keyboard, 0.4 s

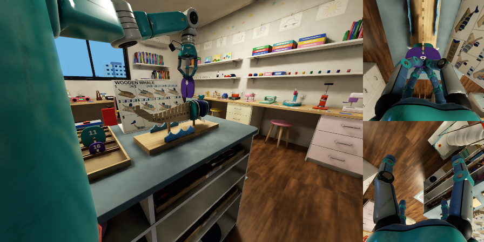R 353 -90 -64, 0 100 0, -62 0 78, 126, tips 0 -73 123, 72 0 123, 0 72 123, -72 0 123. L 28 -30 600, 0 100 0, -100 0 6, 6, tips 0 9 122, 9 0 122, 0 -10 122, -10 0 122. Base. Head 52 17. Camera 1088, 0 30 95, 100 0 0

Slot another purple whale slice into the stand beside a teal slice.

L> f17 s2 i1 x6
